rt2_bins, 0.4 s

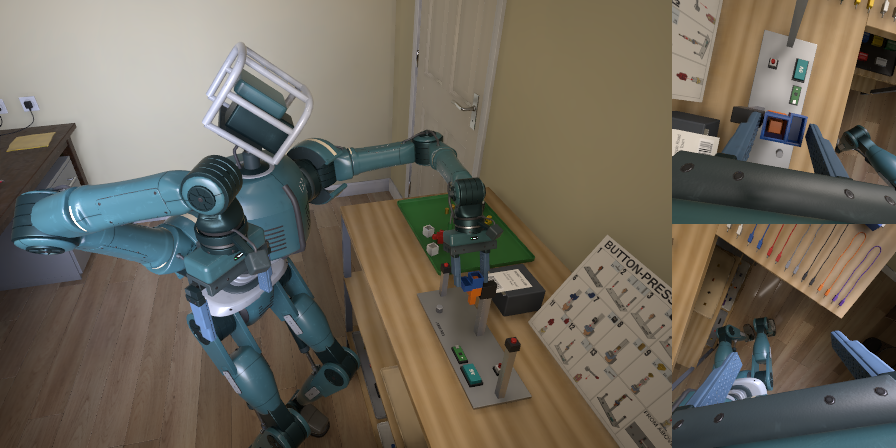R 328 -351 437, 0 0 -100, 0 -100 0, 110. L 526 167 201, 25 -25 -94, -70 -72 0, 56. Base. Camera 748 -670 916, -49 67 -56, 82 57 -4

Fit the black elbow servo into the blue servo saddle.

0 128 128 128 128 128 128 0 120 136 158 127 129 128 125 128 128 128
